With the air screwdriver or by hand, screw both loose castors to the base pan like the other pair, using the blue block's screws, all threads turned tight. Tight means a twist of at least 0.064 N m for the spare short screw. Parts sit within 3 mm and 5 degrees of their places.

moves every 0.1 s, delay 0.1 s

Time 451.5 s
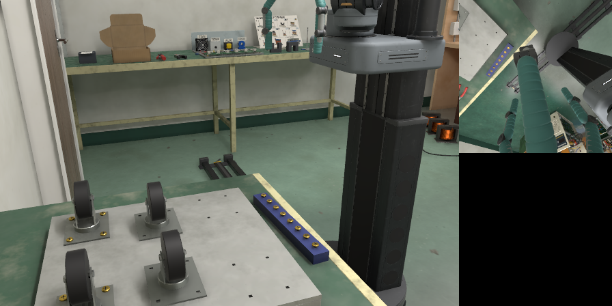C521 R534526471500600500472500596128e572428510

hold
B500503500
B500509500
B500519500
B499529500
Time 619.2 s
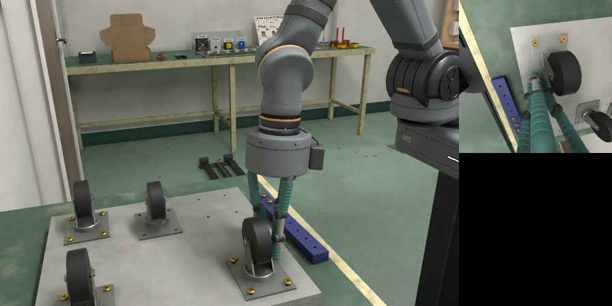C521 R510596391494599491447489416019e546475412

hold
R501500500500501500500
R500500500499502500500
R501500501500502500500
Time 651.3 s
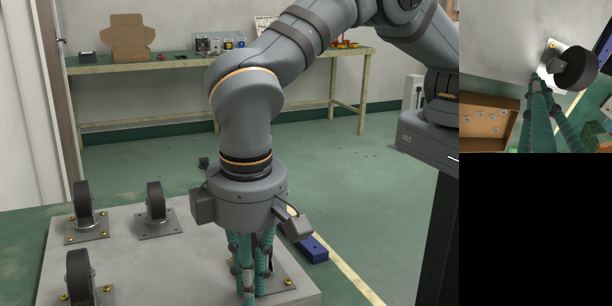C521 R500596364503600509527490596014e544498385

R497499503501556501500
R497499504501555501500
R498499504501551501500
R499499503501533500500
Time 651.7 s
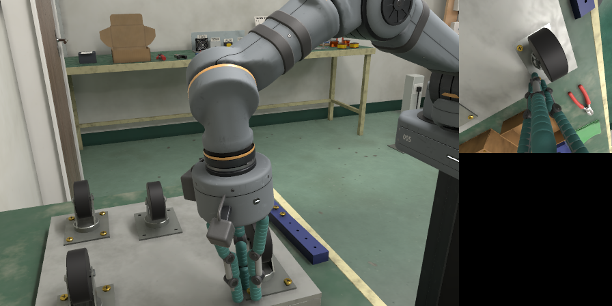C521 R499596365509600504590490543014e542502387

R499499501501512500510
R500499500501502500505
hold
hold
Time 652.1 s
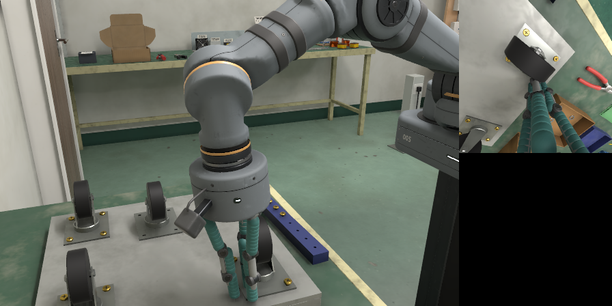C521 R499596366510600501598490515018e542502388

hold
hold
R500501498500476500500
R500501496500452500500
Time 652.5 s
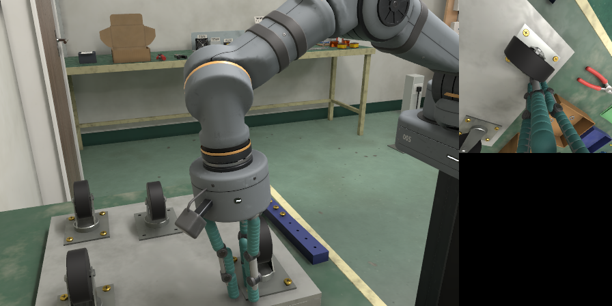C521 R499596366510600502598490520019e542502388

R502500496500443500500
R503500496499443500500
R505500497499443500500
R505500499500444500500
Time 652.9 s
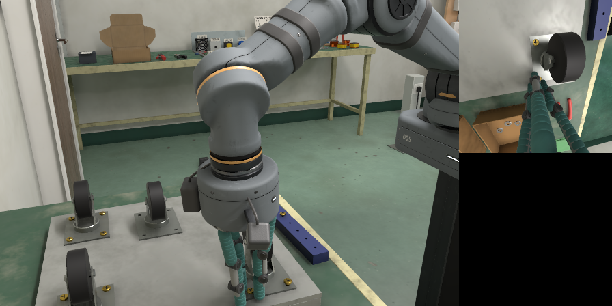C521 R500596364505600508549491586019e542500385

R505499500500444500500e512489498
R505499501500444499500
R505500502500443499500
R503500503500447500500
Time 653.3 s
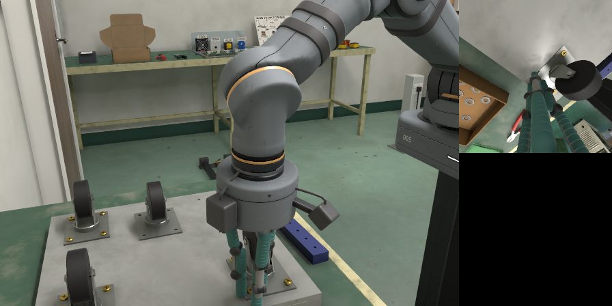C521 R502596364497600509467490594019e547494384

R501500502500468500500
R501500500500490500481
R500500499500500499500
R500500500500503499500
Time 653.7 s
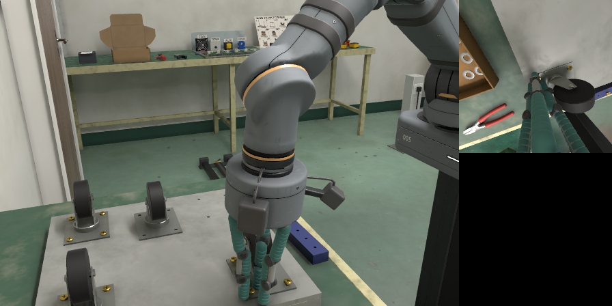C521 R502596364493600507433490574016e549490386

R500500500500503500500
R500500500500506500500
R499500499500525500500
R497500498500546500500
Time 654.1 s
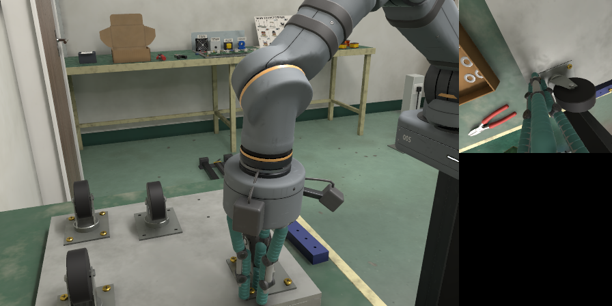C521 R502596364494600508441491580014e549491386

R496500499500554500500
R496500499500556501500
R496500500500556501500
R496500501500556501500
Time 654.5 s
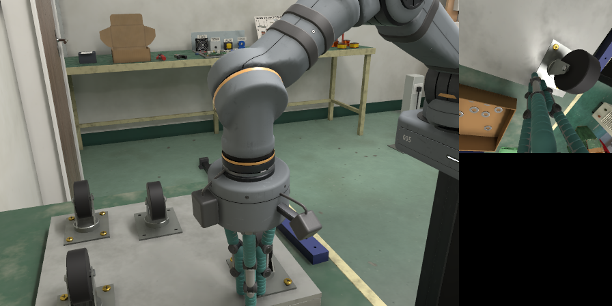C521 R501596364501600510507490599014e545497384

R496500502500556501500
R497500503500556501500e497510504
R498500505501555501500
R500500505501552500500
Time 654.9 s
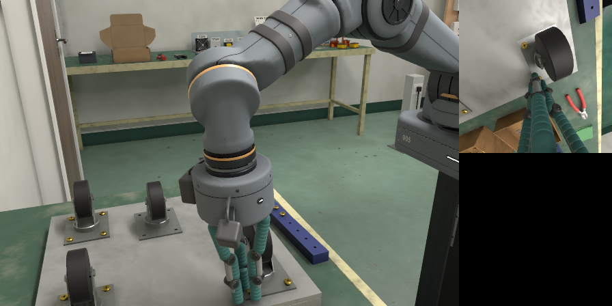C521 R499596365508600504585491552014e542501386

R501500503501532500500
R501500502501511500510
R502500501501502500505
hold
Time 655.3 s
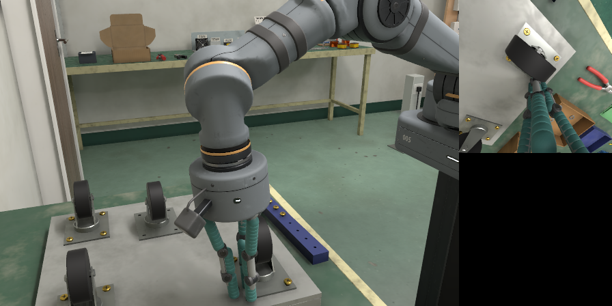C521 R498596366509600501598491515016e542502388

hold
hold
hold
R500500498500476500500
R500500496500452500500
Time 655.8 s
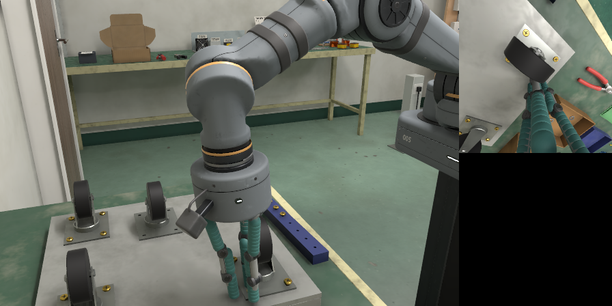C521 R499596366509600501598491515019e542502388

R501500496500443500500
R503500496500443500500
R504500497500444500500
R505500498500444500500
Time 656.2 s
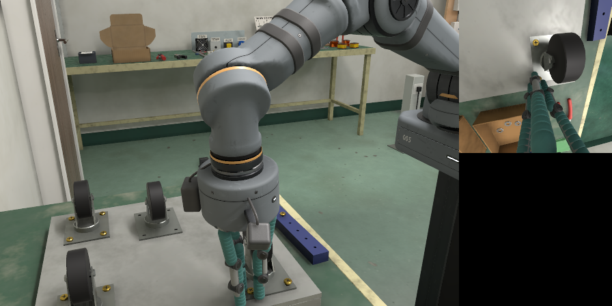C521 R500596364504600509549490586019e543500385

R505500500500443499500
R505500501500443499500
R504500502500444500500
R504500503500448500500
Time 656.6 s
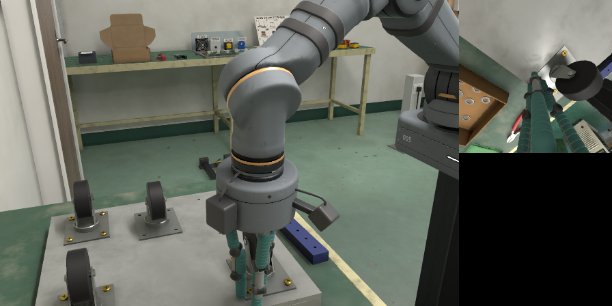C521 R502596364497600509466490594019e547494384

R502500503500468499500
R500500501500490499481
R500500499500500499500
R500500499500502500500
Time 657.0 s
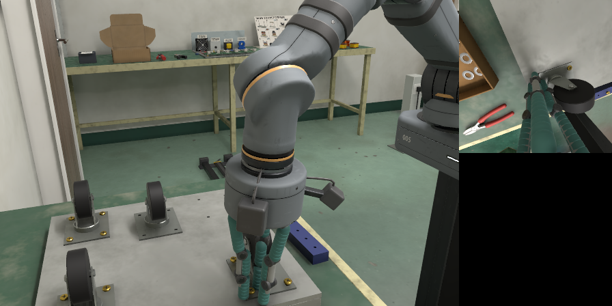C521 R502596365493600507433490574016e548490386

R501500500500503500500
R501500499500506500500
R499500499500525500500e500508496
R498500498500545500500
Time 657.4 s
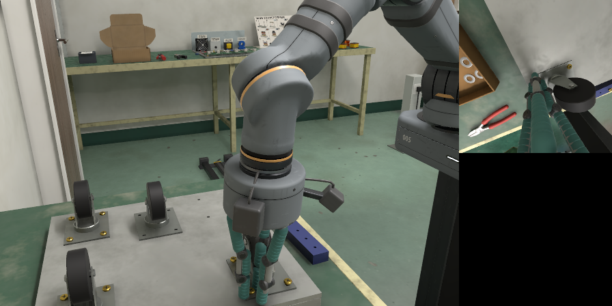C521 R502596364494600508441490580014e548491386

R497500498500555500500
R496500499499556501500
R496500500499557501500
R496500501500556501500
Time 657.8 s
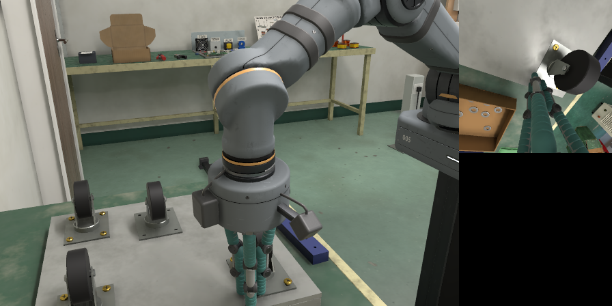C521 R501596364502600510517490598014e545497384

R496500501500555501500
R496500503500556501500
R497500504501556501500
R498500504501552500500
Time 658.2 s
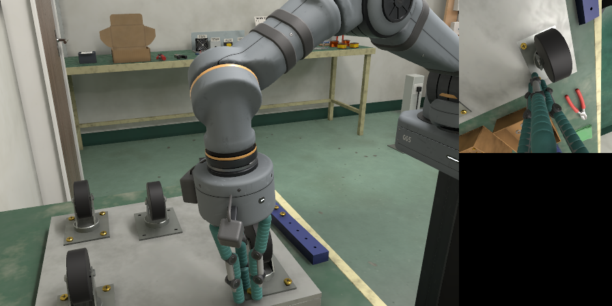C521 R499596365508600504585491552014e542501386

R499500502501533500500e502504503
R499500501501511500510
R500500500501502501505
hold
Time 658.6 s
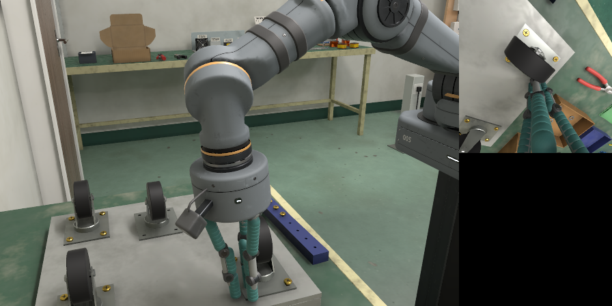C521 R499596366510600501598490515016e542502388

R500500500500500500500
hold
hold
hold
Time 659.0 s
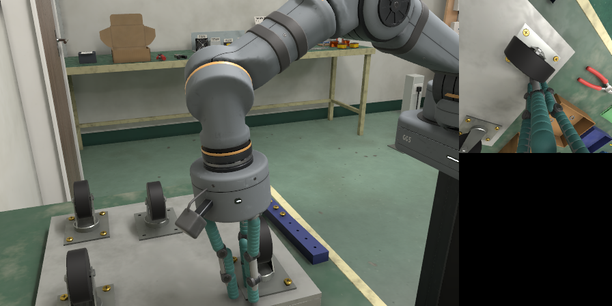C521 R499596366509600501598491515019e542502388

R500500498500476500500
R500500496500452500500
R502500496500443500500
R503500497500443500500
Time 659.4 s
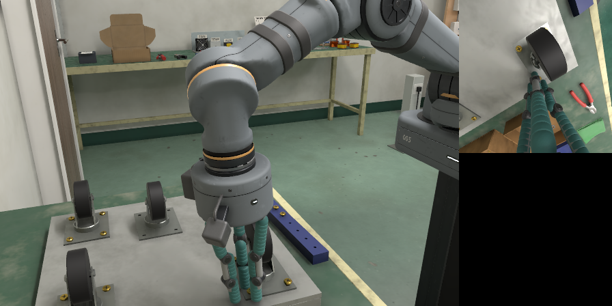C521 R499596365508600506581491557019e542502387

R505500497500443500500
R505500498500444500500
R505500499500444499500
R505500501500443499500
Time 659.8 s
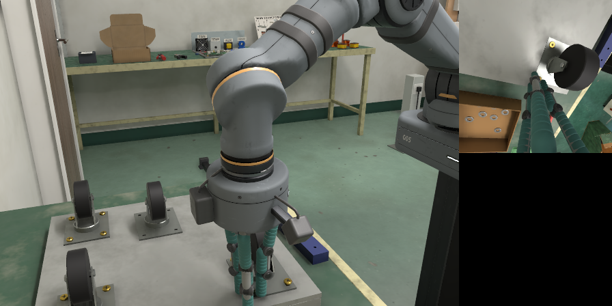C521 R500596364501600509520490598019e545497384

R504500502500443500500e511487502
R503500503500448500500e509488504
R502500502500468499500
R500500501500490499481
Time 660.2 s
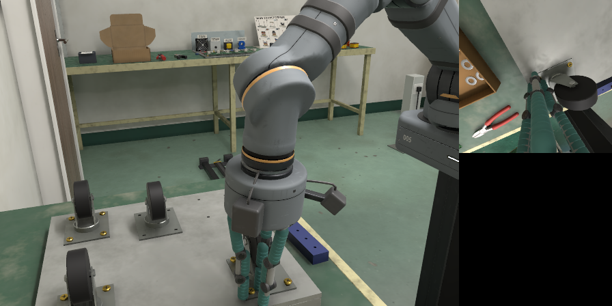C521 R503596364493599508436490576019e549491385

hold
R501500500500502500500
R501500500500503500500
R500500499500507500500
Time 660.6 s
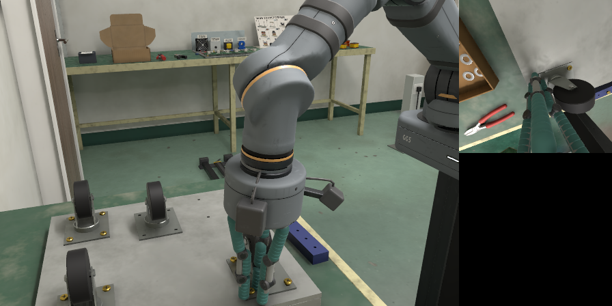C521 R502596365493600507434490575015e549491386

R499500499500525500500
R498500498500545500500
R497500498499554500500
R497500497499556501500
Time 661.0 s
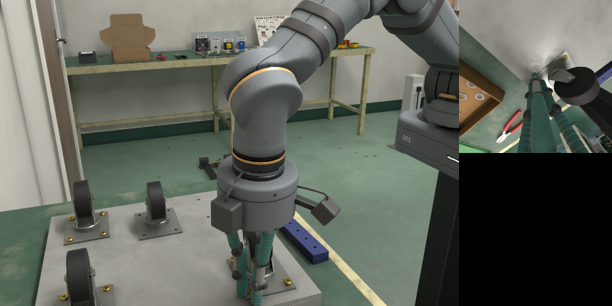C521 R501596365498599510475490596014e547494385

R496499498500556501500
R495499498500556501500
R495500500500557501500
R496500502500557501500
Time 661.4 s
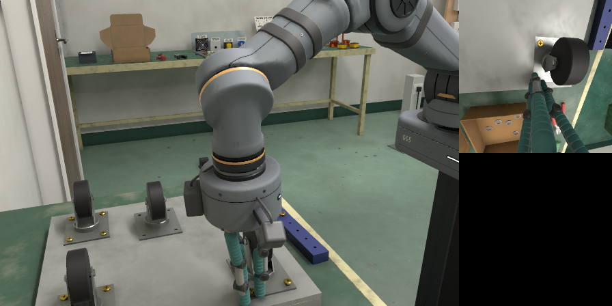C521 R500596364506599508555489583015e543499385

R497500503500556501500e500507506
R497500503500552501500
R498500502501533501500
R498500501501512501510
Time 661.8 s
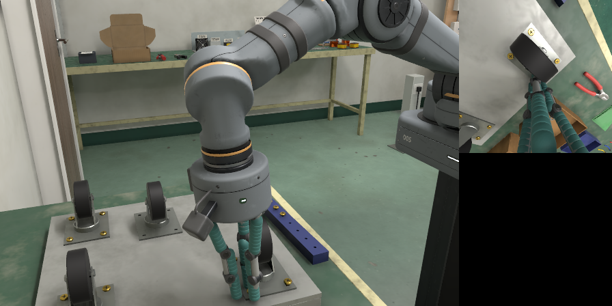C521 R499596366510599501597490520014e542502388

R499500500501502501505
hold
R500500500
hold
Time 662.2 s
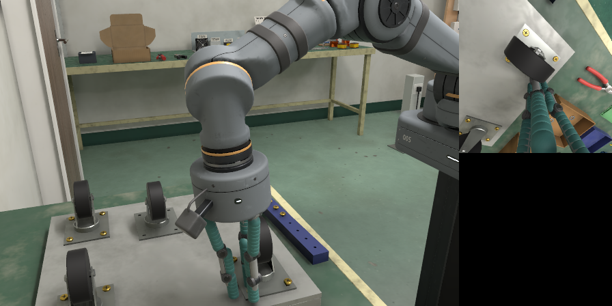C521 R499596366509600502598490515020e542502388

hold
hold
R500500498500479500500
R500500497499459500500
R501500496500452500500
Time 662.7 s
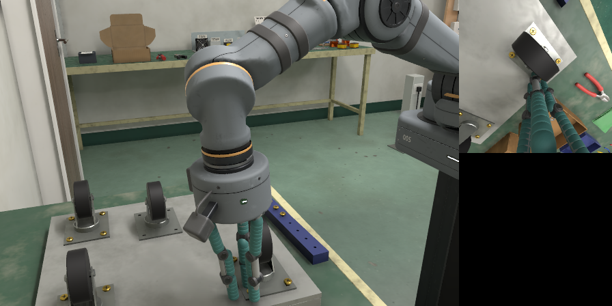C521 R499596365509600504593491536020e542502387

R503500497500452500500
R504500497500452500500
R503500498500452500500
R504500499500452500500
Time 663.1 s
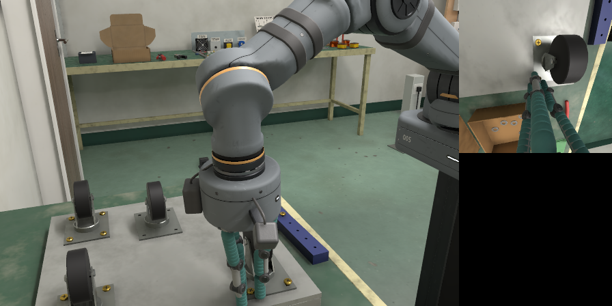C521 R500596364504600509545491589020e543500385

R504500500500452499500
R504500501500452499500
R503500501500456500500
R502500501500473500500
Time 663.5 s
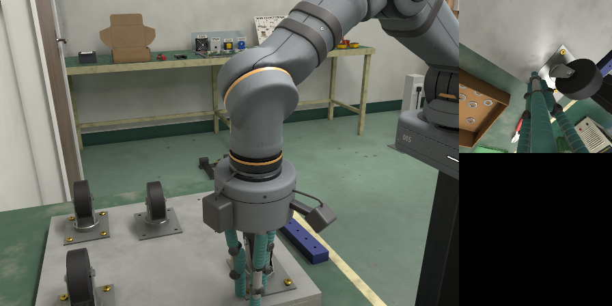C521 R501596364497600509474490596020e546495384

R501500501500492499480
hold
R500500500500502500500
R500500500500503500500
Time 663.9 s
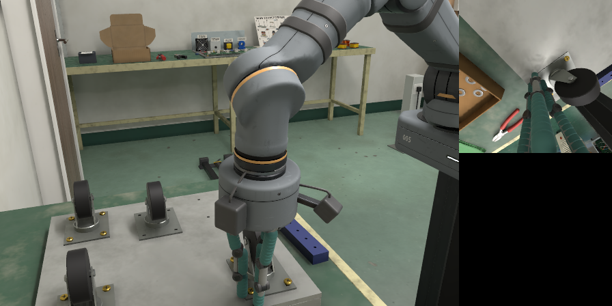C521 R502596364496600509460490591016e547493385

R500500499500506500500
R498500499500521500500
R497500499500538500500
R496500500500546500500e495513499
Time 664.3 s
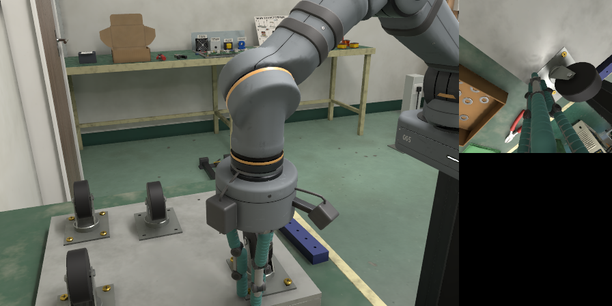C521 R501596364498600510475490596014e546494385

R496500500500548501500
R496500501500547502500
R496500501500547501500
R496500502500547501500
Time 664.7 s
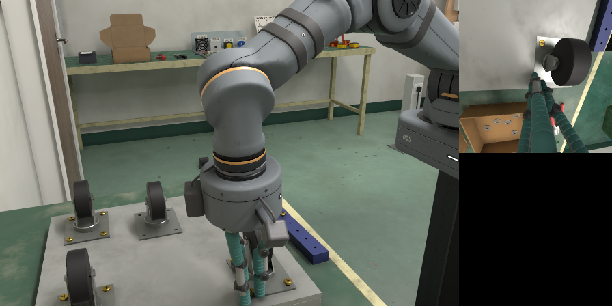C521 R500596364505600508551490585014e543499385

R496500502501547501500
R496500502501547501500
R496500502500544501500
R496500501500528501500
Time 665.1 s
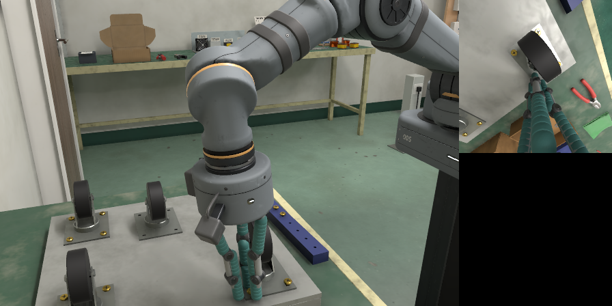C521 R499596366510599503594489531014e541502387

R497500500500510501510
R497500500500501501505
hold
hold
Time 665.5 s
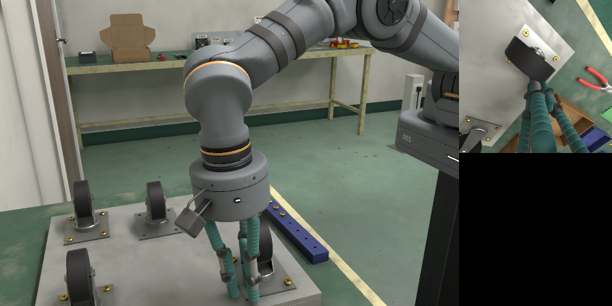C521 R499596366510599501598490515019e541502388

hold
hold
hold
R500500498500477500500
R500500496500454500500
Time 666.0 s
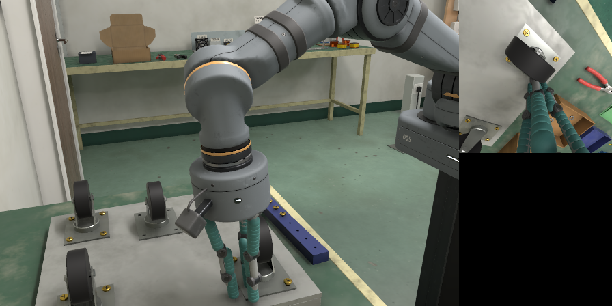C521 R499596366510600501598490516019e542502388

R502501495500446500500
R503500496500445500500
R505500497500445500500e510493494
R505500498500445500500e511490496
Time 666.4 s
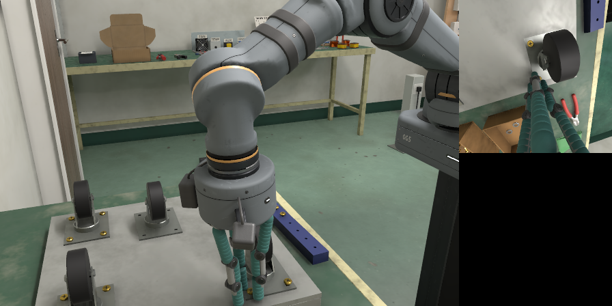C521 R499596364506600508561490579019e542500385

R505500500500446500500e511488498
R504500502500446500500
R504500502500446499500
R504500502500449499500
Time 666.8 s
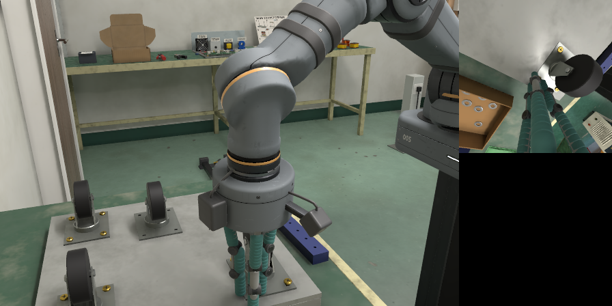C521 R501596364498600510483490598019e547495384

R502500502500469500500
R501500500500491500481
hold
R499500500500502499500
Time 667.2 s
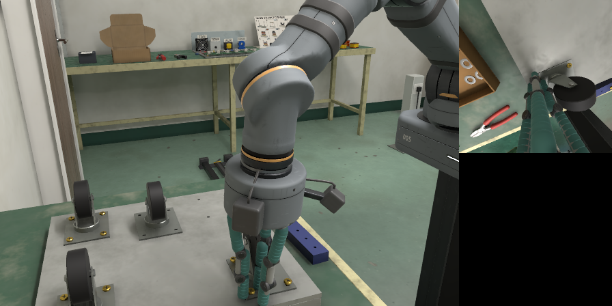C521 R502596364494600508439490579019e549491385

R500500501500503500500
R500500500500506500500
R498500499500524500500
R497500499500544500500
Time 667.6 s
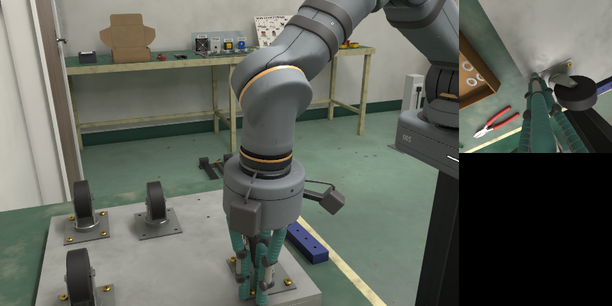C521 R502596364495600508443490582015e548492385

R496500500500552501500
R496500500500553501500
R496500501500554501500
R496500502500554501500
